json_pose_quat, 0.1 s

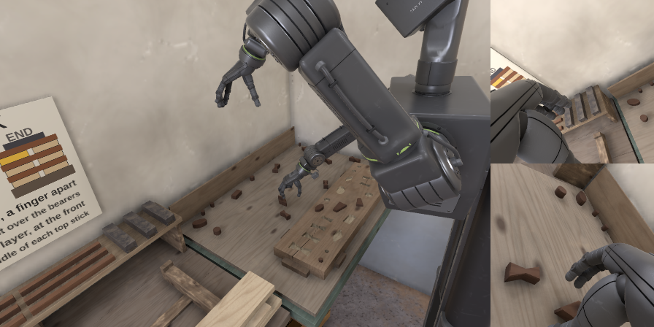R 466 -315 96, 2 1 -100, 92 39 2, 50, tips 13 8 105, 20 70 105, 6 70 105, -8 34 55, -18 33 50. L 485 5 609, 0 0 -100, -100 0 0, 81, tips 13 10 103, 18 -89 104, 3 -90 105, -11 -90 102, -24 -88 86. Base. Camera 124 681 837, 42 -77 -47, -90 -42 -11
{"right": {"position": [0.466, -0.315, 0.096], "rotation": [0.004, 0.552, 0.834, 0.009], "gripper": 0.050, "thumb": [0.013, 0.008, 0.105], "index": [0.020, 0.070, 0.105], "middle": [0.006, 0.070, 0.105], "ring": [-0.008, 0.034, 0.055], "little": [-0.018, 0.033, 0.050]}, "left": {"position": [0.485, 0.005, 0.609], "rotation": [0.000, -0.708, 0.707, 0.001], "gripper": 0.081, "thumb": [0.013, 0.010, 0.103], "index": [0.018, -0.089, 0.104], "middle": [0.003, -0.090, 0.105], "ring": [-0.011, -0.090, 0.102], "little": [-0.024, -0.088, 0.086]}, "base": [0.000, 0.000, 0.000]}

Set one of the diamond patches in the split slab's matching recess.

{"right": {"position": [0.491, -0.333, 0.093], "rotation": [0.002, 0.473, 0.881, 0.005], "ring": [-0.008, 0.034, 0.054]}, "left": {"position": [0.485, 0.005, 0.608]}}
